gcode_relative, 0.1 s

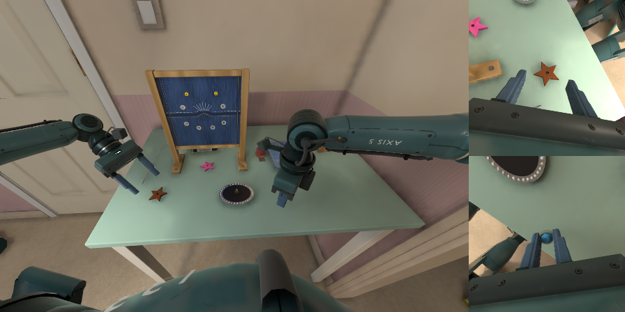R 382 -63 64, -1 -1 -100, 93 -37 -1, 21. L 375 344 48, -18 -68 -71, -97 26 -1, 68. Base. Camera 112 16 432, 74 15 -66, 19 -98 0

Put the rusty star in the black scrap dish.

T1 G91 G1 X0.0 Y0.0 Z0.0 A0.0 B0.0 C0.0 S0.0
